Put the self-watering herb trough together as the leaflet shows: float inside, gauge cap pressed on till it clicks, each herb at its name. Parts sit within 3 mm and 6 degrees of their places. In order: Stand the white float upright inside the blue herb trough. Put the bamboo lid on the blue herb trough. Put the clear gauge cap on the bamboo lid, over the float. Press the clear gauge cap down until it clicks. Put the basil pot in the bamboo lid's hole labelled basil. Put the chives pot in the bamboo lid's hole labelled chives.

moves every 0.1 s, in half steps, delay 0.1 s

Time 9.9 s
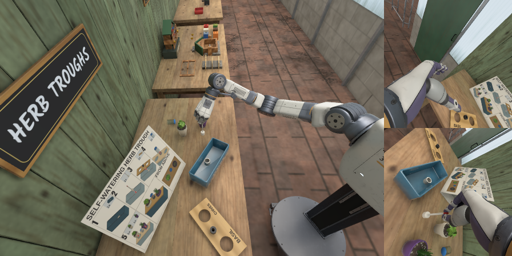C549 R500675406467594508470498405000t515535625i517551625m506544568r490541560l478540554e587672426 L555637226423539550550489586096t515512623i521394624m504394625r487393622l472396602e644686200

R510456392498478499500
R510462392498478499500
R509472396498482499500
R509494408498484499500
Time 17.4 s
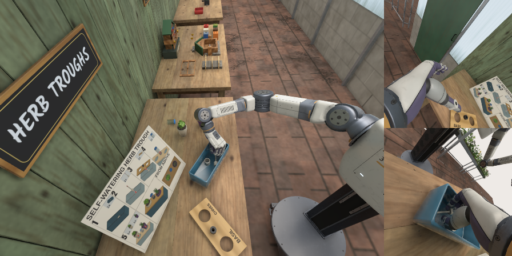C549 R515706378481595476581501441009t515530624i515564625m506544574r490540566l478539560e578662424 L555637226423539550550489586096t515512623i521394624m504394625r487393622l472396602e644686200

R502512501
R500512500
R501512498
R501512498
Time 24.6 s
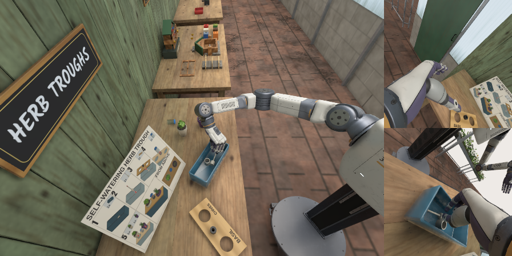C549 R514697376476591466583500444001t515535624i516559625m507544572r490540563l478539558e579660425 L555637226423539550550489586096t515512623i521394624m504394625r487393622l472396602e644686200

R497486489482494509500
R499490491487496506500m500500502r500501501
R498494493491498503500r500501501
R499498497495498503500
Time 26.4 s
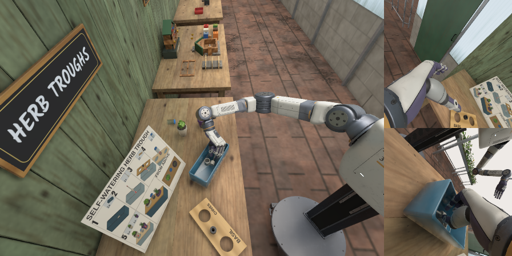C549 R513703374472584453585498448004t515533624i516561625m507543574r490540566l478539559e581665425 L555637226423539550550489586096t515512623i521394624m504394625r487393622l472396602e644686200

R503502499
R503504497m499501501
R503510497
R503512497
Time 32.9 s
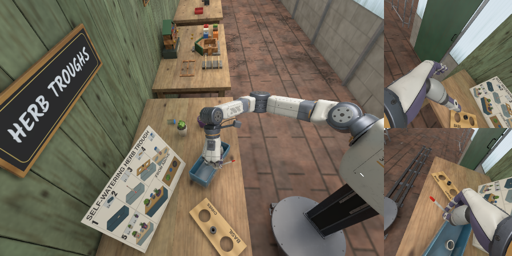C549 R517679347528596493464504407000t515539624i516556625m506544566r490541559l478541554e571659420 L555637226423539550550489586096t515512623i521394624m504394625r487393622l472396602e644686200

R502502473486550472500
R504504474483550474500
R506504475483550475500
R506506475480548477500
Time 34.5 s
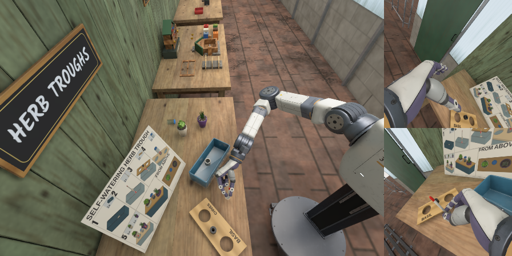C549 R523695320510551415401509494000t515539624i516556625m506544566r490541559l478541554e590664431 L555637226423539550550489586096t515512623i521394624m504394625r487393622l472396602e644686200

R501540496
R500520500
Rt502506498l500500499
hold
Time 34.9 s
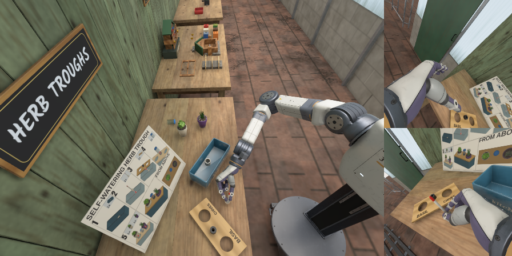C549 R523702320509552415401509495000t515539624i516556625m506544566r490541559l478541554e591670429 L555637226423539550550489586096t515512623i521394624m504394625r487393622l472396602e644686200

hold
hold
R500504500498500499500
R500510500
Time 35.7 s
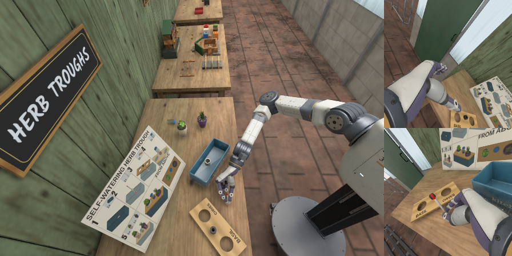C549 R523705320510549414401510494000t516539624i516556625m506544566r490541559l478541553e591671429 L555637226423539550550489586096t515512623i521394624m504394625r487393622l472396602e644686200

hold
Rt500504499i501495499
Rt500501500i500498500
Rt500499500i500501500
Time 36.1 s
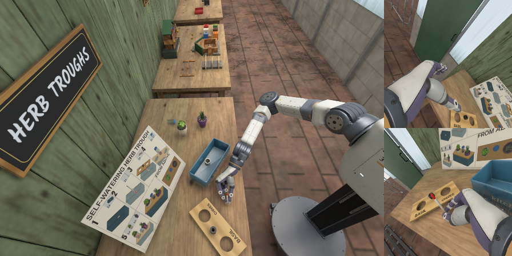C549 R523706320510549414401510494000t516539624i516556626m506544566r490541559l478541553e591671429 L555637226423539550550489586096t515512623i521394624m504394625r487393622l472396602e644686200

Rt500497500i499503500
Rt500495499i499505499
Rt500492500i499507500m500500502r500500502l500500502
Rt500494500i500505500r500498503
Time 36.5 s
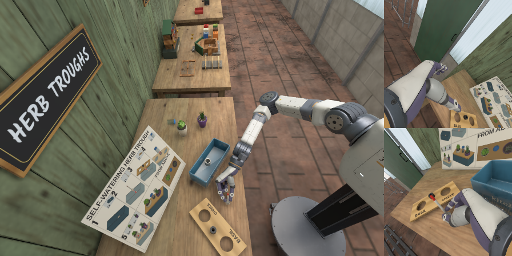C549 R523706320510549414401510494001t516535624i516560625m506544566r490541559l478541553e591671429 L555637226423539550550489586096t515512623i521394624m504394625r487393622l472396602e644686200

Ri500502500m500500502r500498503
Rm500500502r500499503l500500502
Rt499500500m500500502
Rm500500502r500500502
Rm500500502r500501503l501499503
Rm500500502
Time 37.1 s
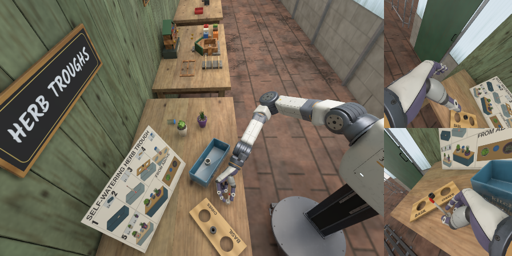C549 R523706320510549414401510494008t515530624i516563625m506544570r490539564l478540557e591671429 L555637226423539550550489586096t515512623i521394624m504394625r487393622l472396602e644686200

R500498500t500497500i499503500m500500502
R500480500m500500502
R500458500m500500502
R500432500i500501500m500500502
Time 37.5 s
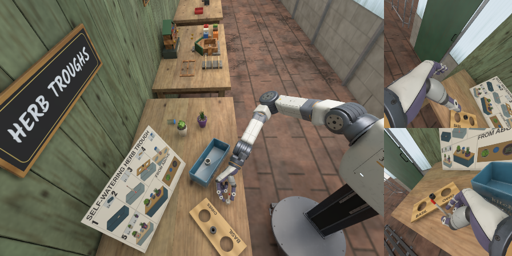C549 R523703320510549414401509494011t515528624i515565625m506543573r490540566l479539559e591670429 L555637226423539550550489586096t515512623i521394624m504394625r487393622l472396602e644686200

R501422498
R499432497506492502500
R498456499512484502500
R494470498522472505500
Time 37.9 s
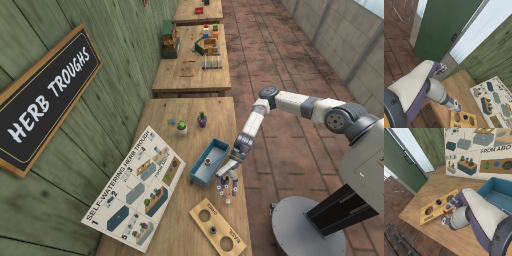C549 R523689320512552415401509491012t515528624i515566625m506543574r490540566l479539559e589664431 L555637226423539550550489586096t515512623i521394624m504394625r487393622l472396602e644686200

R495478496531462508500
R496478492534454513500
R499480491535452516500
R499482491534450519500
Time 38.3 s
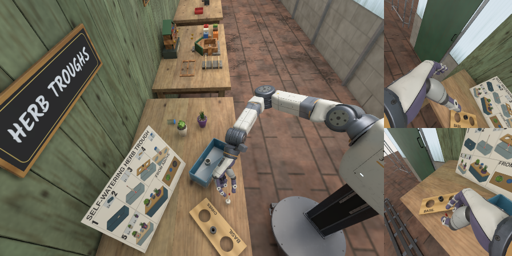C549 R523685319529569434406507466012t515528624i515566625m506543574r490540566l479539559e581659428 L555637226423539550550489586096t515512623i521394624m504394625r487393622l472396602e644686200

R498484493533450521500
R500484494530452524500
R501484492529452526500
R502486492526452529500
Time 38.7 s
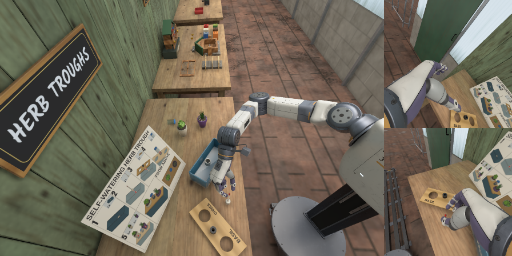C549 R523682319535586463422504437012t515528624i515566625m506543574r490540566l479539559e572661419 L555637226423539550550489586096t515512623i521394624m504394625r487393622l472396602e644686200

R502486492524452531500
R504486495521452534500
R506486496518452535500
R506486496516454537500
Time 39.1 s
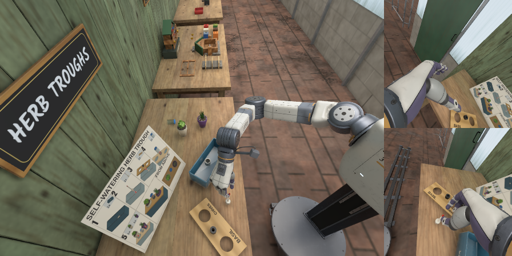C549 R523680319521597489448502415012t515528624i515566625m506543574r490540566l479539559e565660412 L555637226423539550550489586096t515512623i521394624m504394625r487393622l472396602e644686200

R506486496514454536500
R507488498509452537500
R506488500505452537500
R506486500503454537500
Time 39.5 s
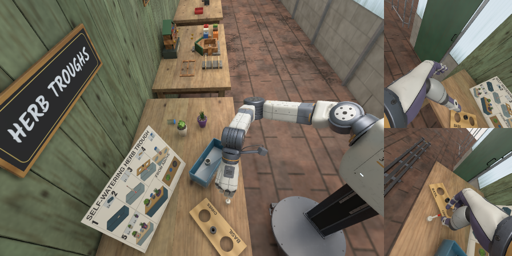C549 R523677318497600500479500402012t515528624i515566625m506543574r490540566l479539559e563659409 L555637226423539550550489586096t515512623i521394624m504394625r487393622l472396602e644686200

R506488500500458534500
R504492499497464528500
R504500501497472522500
R502508501498482514500
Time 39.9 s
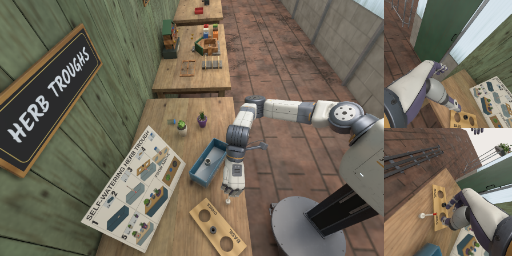C549 R523675318475597496508498400012t515528624i515566625m506543574r490540566l479539559e564658411 L555637226423539550550489586096t515512623i521394624m504394625r487393622l472396602e644686200

R499514502499490508500
R499512502
hold
hold
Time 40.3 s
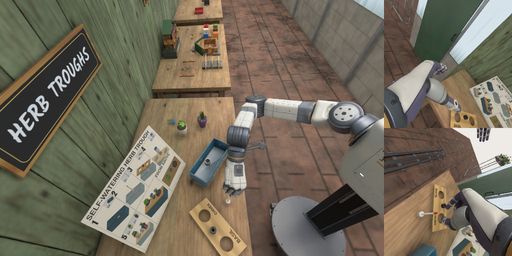C549 R523677319470595494514498401012t515528624i515566625m506543574r490540566l479539559e566659413 L555637226423539550550489586096t515512623i521394624m504394625r487393622l472396602e644686200

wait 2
R503518499
R503536499498500499500
R503546499
R502546501t500505500i500496500
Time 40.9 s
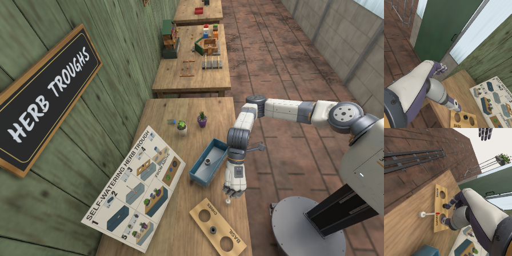C549 R524681318470595493514498401012t515528624i515566625m506543574r490540566l479539559e567660414 L555637226423539550550489586096t515512623i521394624m504394625r487393622l472396602e644686200

R502538501
R500528500t500505500i500496500
R500516500t500504500i500495500
Rt500504500
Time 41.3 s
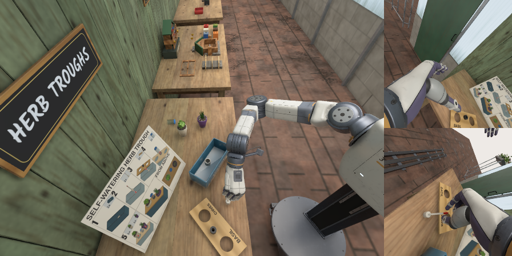C549 R524688318470595493514497401006t515532624i515563625m506543574r490540566l479539559e569662415 L555637226423539550550489586096t515512623i521394624m504394625r487393622l472396602e644686200

R500500500t500504500i500495500
Rt500504500i501495500
Rt500504500i501495500
Rt500504500i501495500
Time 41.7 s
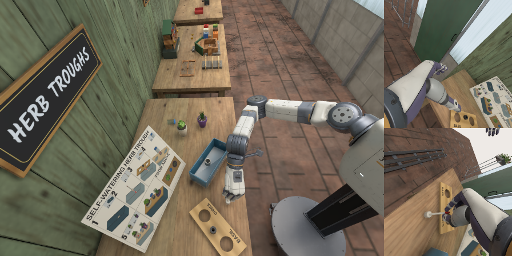C549 R524689318470595493514497401000t515537624i516557626m506543574r490540566l479539559e569663415 L555637226423539550550489586096t515512623i521394624m504394625r487393622l472396602e644686200

R500496500t500502499i500497499
R500480500t501505498i501494498m500500498r500500498l500500498
R499460504500502500500t501506498m500500497r500500497
R491440522500504500500t501508498i501494498m500500497l500500497
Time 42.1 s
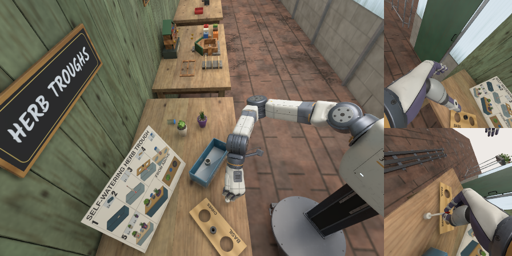C549 R524688318470595493514497401000t515537624i516555626m506543574r490540566l479540559e569662415 L555637226423539550550489586096t515512623i521394624m504394625r487393622l472396602e644686200

R481426544500506500500m500500497r500500497
R473428571500508500500i501493498m500500497r500500497l500500498e517454539
R467442588500510500500t501506498m500500497l500501498e527450547
R462454599500510500500m500500497r499501498
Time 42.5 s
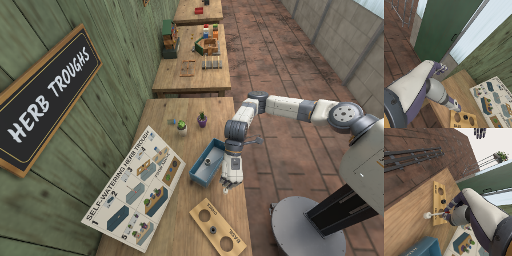C549 R521674327470595494510497401000t515538624i516555626m506544570r491540562l479540556e569656419 L555637226423539550550489586096t515512623i521394624m504394625r487393622l472396602e644686200

R461460601500510500500
R461466601500510500500
R461472601500510500500
R462482599502510501500
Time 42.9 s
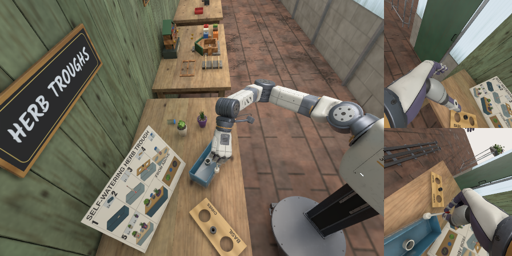C549 R513665347469595496503497400000t515538624i517555626m507544567r490541560l478541554e577647428 L555637226423539550550489586096t515512623i521394624m504394625r487393622l472396602e644686200

R465496589502508501500
R474520567500506500500
R482542543500504500500
R491556520
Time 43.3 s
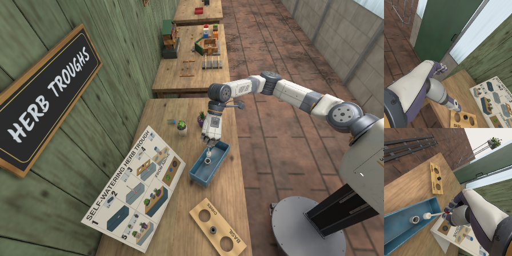C549 R506664365469595498497497400000t515538624i517555626m507544567r490541560l478541554e583641434 L555637226423539550550489586096t515512623i521394624m504394625r487393622l472396602e644686200

R498556506502502501500
R500546500
R500532500
R500516500
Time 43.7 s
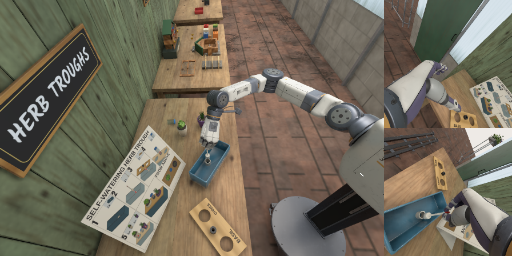C549 R505675368469595499496497400000t515538624i517555626m507544567r490541560l478541554e586640435 L555637226423539550550489586096t515512623i521394624m504394625r487393622l472396602e644686200

hold
hold
hold
hold
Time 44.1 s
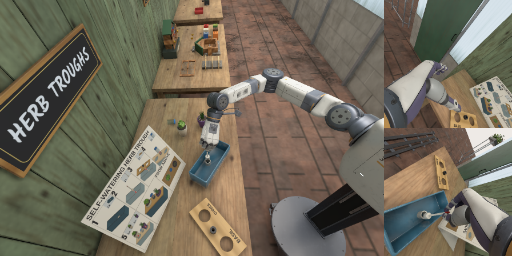C549 R505677368469595499496497400000t515538624i517555626m507544567r490541560l478541554e586640436 L555637226423539550550489586096t515512623i521394624m504394625r487393622l472396602e644686200

R500504500494500500500
R499508502490500499500
R499510504490500499500
R499508502492500499500
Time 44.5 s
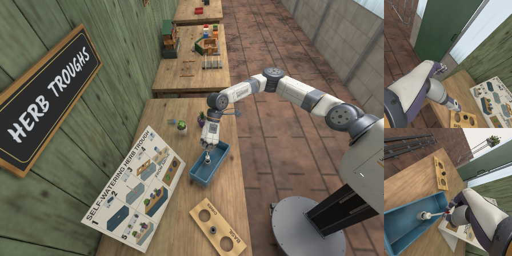C549 R505678368469595496496494400000t515538624i517555626m507544567r490541560l478541554e587639436 L555637226423539550550489586096t515512623i521394624m504394625r487393622l472396602e644686200

hold
hold
hold
hold
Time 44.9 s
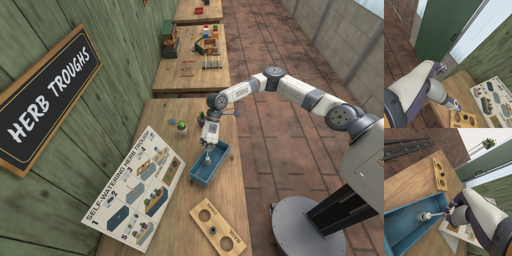C549 R505679368469595492496490401000t515538624i517555626m507544567r490541560l478541554e587639437 L555637226423539550550489586096t515512623i521394624m504394625r487393622l472396602e644686200

hold
R500502500
R500506500
R502510501
R500512500
R500512500
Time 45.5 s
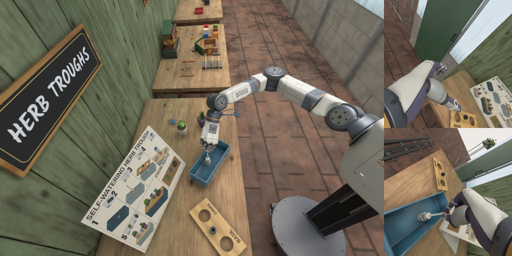C549 R505680368469595492496490401000t515538624i517555626m507544567r490541560l478541554e588639437 L555637226423539550550489586096t515512623i521394624m504394625r487393622l472396602e644686200

R500512500
R500512500
R500512500
R500512500
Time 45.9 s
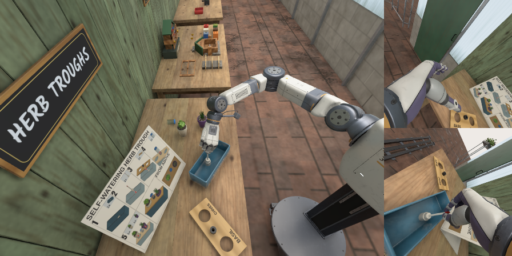C549 R505683368469595492496490401000t515538624i517555626m507544567r490541560l478541554e588639437 L555637226423539550550489586096t515512623i521394624m504394625r487393622l472396602e644686200

R500512500
R500512500
R500510500
R500510500
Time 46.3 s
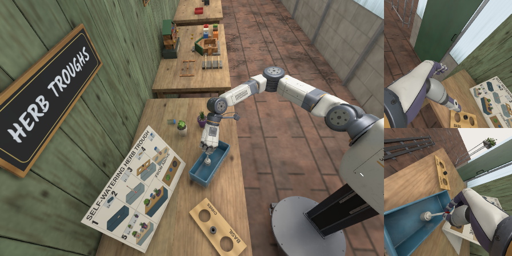C549 R505685368469595492496490401000t515538624i517555626m507544567r490541560l478541554e588639437 L555637226423539550550489586096t515512623i521394624m504394625r487393622l472396602e644686200

R500512500
R500512500
R500508500
hold
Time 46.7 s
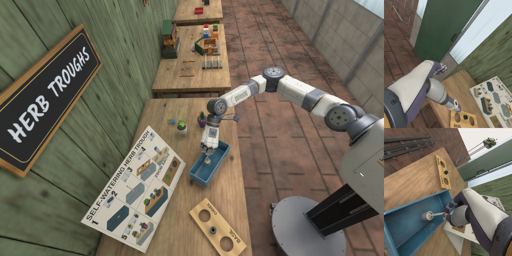C549 R505687368469595492496490401000t515538624i517555626m507544567r490541560l478541554e588640437 L555637226423539550550489586096t515512623i521394624m504394625r487393622l472396602e644686200

hold
Rt501503499i500497499
Rt500501500i500499500
Rt500498500i500502500
Rt500496500i500504500
Rt500493500i499508499m500500502r500500502l500500501
Rm500501503l501499503
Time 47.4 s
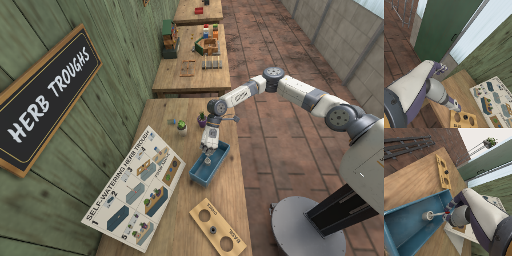C549 R505688368469595492496490401000t515536624i516556626m507544567r490541560l478541554e588640437 L555637226423539550550489586096t515512623i521394624m504394625r487393622l472396602e644686200

Rt500497500i499504500m500501504r500500503l501499504
Rm500501503l501499503
R500490500t500496500i499505500r500500502l500500502
R500470500m500500502r500500502
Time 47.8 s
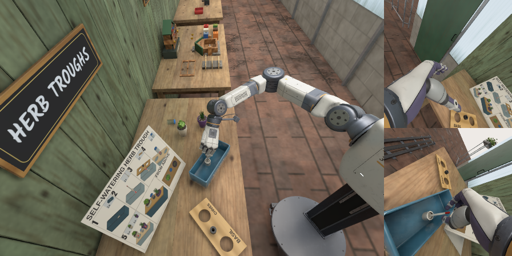C549 R505688368469595492496490401008t515531624i515563626m507544571r490541563l479540558e588640437 L555637226423539550550489586096t515512623i521394624m504394625r487393622l472396602e644686200

R500450494500496500500t500490500i500510500l500500501
R502438482501492498500t500480500i500519500
R500444454501486496500i500517500m500499501r500499501e462534473
R501464420502480494500m500499502
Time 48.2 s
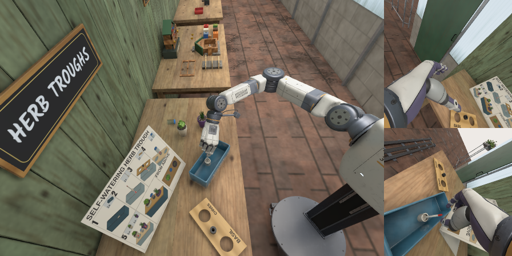C549 R505679367470595491498490400024t515520625i515574626m507544573r490541565l478539559e586641436 L555637226423539550550489586096t515512623i521394624m504394625r487393622l472396602e644686200

R501486393504476493500
R502506383506472494500
R501514379506470494500
R503518379506468494500
